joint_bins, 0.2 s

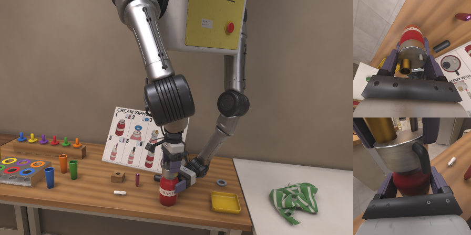R joints -25 -11 -7 45 81 -75 22, -14 80 82, -8 99 -8, 100 8 0, 73. L joints -49 10 -37 113 -23 -68 117, -15 85 167, 0 1 -100, 97 -26 0, 63. Torso joints 732. Base. Camera -625 607 606, 72 -63 -29, -64 -77 7

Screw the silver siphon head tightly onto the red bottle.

128 128 128 128 128 128 128 163 135 137 118 128 130 123 106 144 128 128 128 128
